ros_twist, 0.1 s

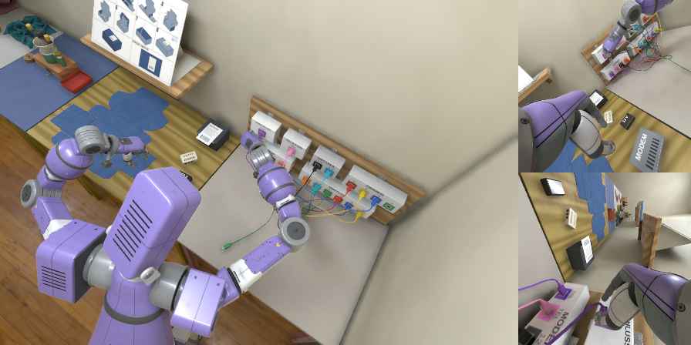R 724 -164 229, 75 -23 -62, 30 95 0, 12, tips 16 28 124, 15 66 126, 7 43 74, -10 40 66. L 459 220 264, 0 -1 -100, -82 57 0, 15, tips 15 -25 124, 15 -68 125, 6 -43 75, -10 -40 67. Base. Camera -29 -278 1251, 51 5 -86, 27 -96 10

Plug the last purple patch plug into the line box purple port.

right_twist: {linear: {x: 0.000, y: 0.000, z: 0.000}, angular: {x: 0.00, y: 0.00, z: 0.00}}
right_gripper: {position: 0.007}
right_thumb: {thumb_x: -0.013, thumb_y: 0.040, thumb_z: 0.000}
right_index: {index_x: 0.001, index_y: -0.058, index_z: 0.000}
right_middle: {middle_x: 0.000, middle_y: 0.000, middle_z: 0.000}
right_ring: {ring_x: 0.000, ring_y: 0.000, ring_z: 0.000}
left_twist: {linear: {x: 0.000, y: 0.000, z: 0.000}, angular: {x: 0.00, y: 0.00, z: 0.00}}
left_gripper: {position: 0.016}
left_thumb: {thumb_x: 0.000, thumb_y: 0.000, thumb_z: 0.000}
left_index: {index_x: 0.000, index_y: 0.000, index_z: 0.000}
left_middle: {middle_x: 0.000, middle_y: 0.000, middle_z: 0.000}
left_ring: {ring_x: 0.000, ring_y: 0.000, ring_z: 0.000}
cmd_vel: {linear: {x: 0.000, y: 0.000}, angular: {z: 0.00}}
